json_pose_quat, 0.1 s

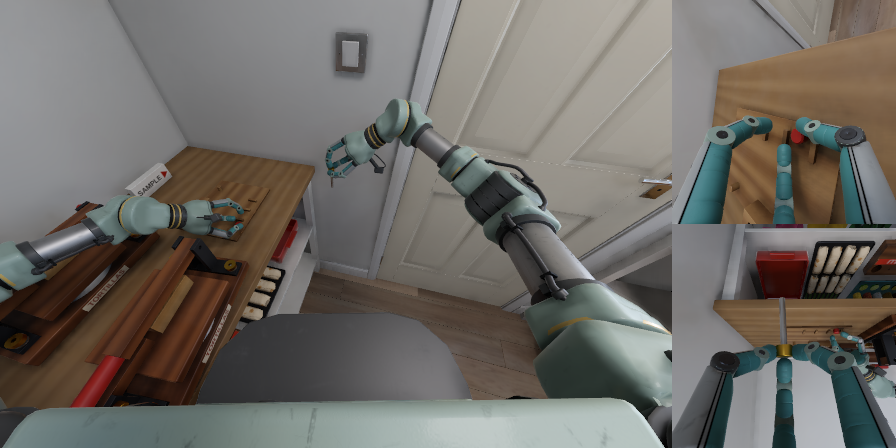R 669 8 146, 18 71 -68, -74 55 38, 10, tips 0 -17 146, 16 9 146, -3 2 140. L 551 295 46, 53 -52 -67, -84 -39 -37, 32, tips 0 24 147, 21 -12 147, -21 -12 147. Base. Camera 104 1 555, 64 -1 -77, -1 -100 0
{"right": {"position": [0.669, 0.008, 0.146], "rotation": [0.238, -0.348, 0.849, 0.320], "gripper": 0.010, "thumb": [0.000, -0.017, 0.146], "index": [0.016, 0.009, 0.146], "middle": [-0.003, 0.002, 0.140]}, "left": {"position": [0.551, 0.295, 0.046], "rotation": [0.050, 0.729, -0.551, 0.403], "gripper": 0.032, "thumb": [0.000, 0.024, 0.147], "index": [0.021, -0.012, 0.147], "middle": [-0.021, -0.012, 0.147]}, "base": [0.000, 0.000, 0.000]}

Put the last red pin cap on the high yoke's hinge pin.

{"right": {"gripper": 0.000, "thumb": [0.000, -0.005, 0.141], "index": [0.004, -0.006, 0.138], "middle": [-0.003, 0.001, 0.139]}, "left": {"position": [0.551, 0.293, 0.034], "index": [0.020, -0.012, 0.147]}}
